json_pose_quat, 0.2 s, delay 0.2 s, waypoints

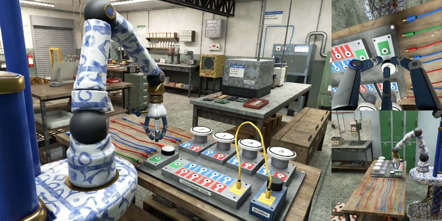R 392 34 987, -6 -9 -99, 68 72 -10, 21, tips 0 -20 146, 15 9 145, -15 9 145. Base. Camera -307 -591 1363, 74 61 -26, 64 -77 3
{"arm": {"position": [0.392, 0.034, 0.987], "rotation": [0.011, -0.368, -0.928, 0.051], "gripper": 0.021, "thumb": [0.000, -0.020, 0.146], "index": [0.015, 0.009, 0.145], "middle": [-0.015, 0.009, 0.145]}, "base": [0.000, 0.000, 0.000]}

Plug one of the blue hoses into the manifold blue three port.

{"arm": {"position": [0.389, 0.060, 0.974], "rotation": [0.009, -0.252, -0.966, 0.050], "gripper": 0.028, "thumb": [0.000, -0.022, 0.147], "index": [0.020, 0.011, 0.146], "middle": [-0.019, 0.011, 0.146]}, "base": [0.000, 0.001, 0.000]}
